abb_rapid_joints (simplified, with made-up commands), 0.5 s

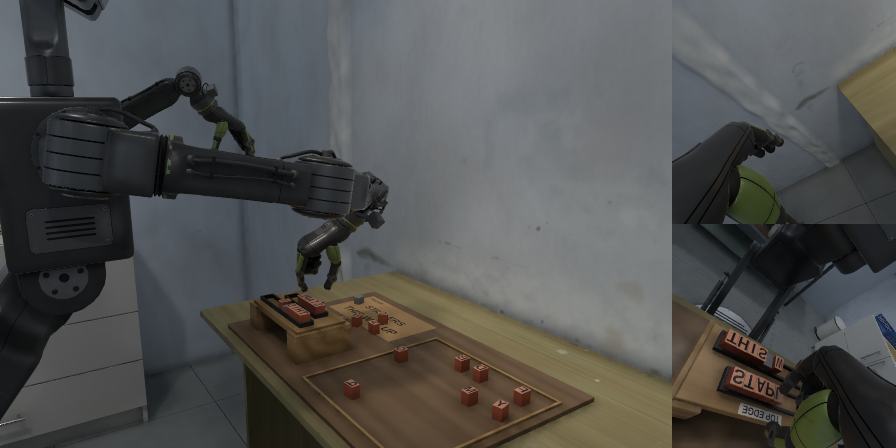R joints 79 13 -91 58 120 -95 -123, 463 -37 117, 0 15 -99, -97 26 4, 20, tips 14 22 124, 15 71 126, 7 44 74, -10 40 66, -21 39 59. L joints 84 79 -56 106 77 -85 30, 462 419 354, -1 0 -100, -100 -9 1, 96, tips 15 12 123, 21 -106 124, 4 -106 125, -13 -107 122, -28 -104 102. Torso joints 407. Base. Camera -33 -952 462, 50 84 -20, 86 -52 -1
T_ROB_R: MoveAbsJ [79.2,13.2,-91.3,57.9,120.5,-95.3,-123.5], v10, fine, tool0;
T_ROB_R: g_MoveTo 20.2;
T_ROB_R: Set_thumb [14.5,22.4,124.0];
T_ROB_R: Set_index [15.3,71.1,125.5];
T_ROB_R: Set_middle [6.6,44.1,73.6];
T_ROB_R: Set_ring [-10.0,40.2,66.0];
T_ROB_R: Set_little [-21.4,38.8,59.4];
T_ROB_L: MoveAbsJ [83.8,79.3,-56.3,106.3,77.5,-85.2,29.7], v10, fine, tool0;
T_ROB_L: g_MoveTo 96.0;
T_ROB_L: Set_thumb [15.1,12.0,123.1];
T_ROB_L: Set_index [21.1,-105.7,124.2];
T_ROB_L: Set_middle [4.0,-106.2,125.3];
T_ROB_L: Set_ring [-12.5,-106.9,121.5];
T_ROB_L: Set_little [-28.1,-104.4,102.2];
Set_torso [407.1];
Set_base [0.0,0.0,0.0];

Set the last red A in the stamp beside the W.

T_ROB_R: MoveAbsJ [76.6,21.9,-90.0,56.7,122.8,-75.2,-96.4], v150, fine, tool0;
T_ROB_R: g_MoveTo 20.5;
T_ROB_R: Set_thumb [14.7,22.1,124.0];
T_ROB_R: Set_index [14.4,70.8,125.5];
T_ROB_R: Set_middle [5.7,43.3,74.5];
T_ROB_R: Set_ring [-10.0,40.2,65.9];
T_ROB_R: Set_little [-21.0,38.9,59.3];
T_ROB_L: MoveAbsJ [83.8,79.4,-56.3,106.2,77.5,-85.2,29.6], v10, fine, tool0;
